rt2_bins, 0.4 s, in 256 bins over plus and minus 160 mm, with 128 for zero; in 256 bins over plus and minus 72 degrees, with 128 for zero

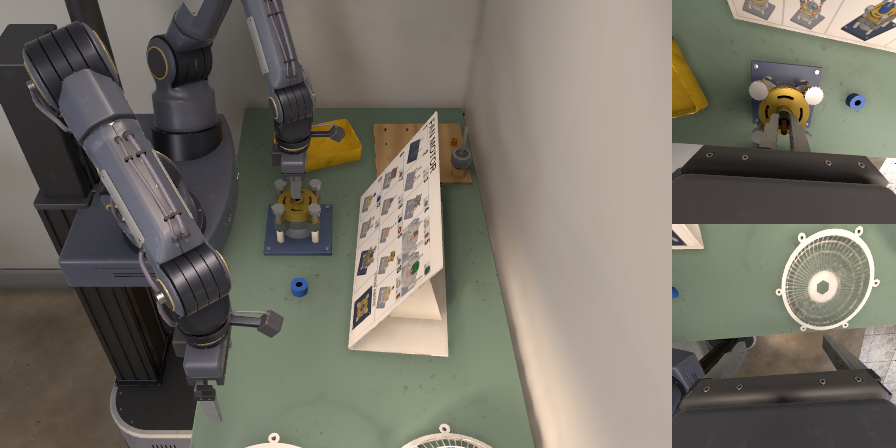R 231 -542 256, 0 0 -100, 0 -100 0, 110. L 314 -20 131, 0 0 -100, 0 -100 0, 15. Base. Camera 402 -1026 1086, 0 69 -73, 100 0 0

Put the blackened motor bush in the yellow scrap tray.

0 128 128 128 128 128 128 0 126 140 181 128 128 108 255 128 128 128
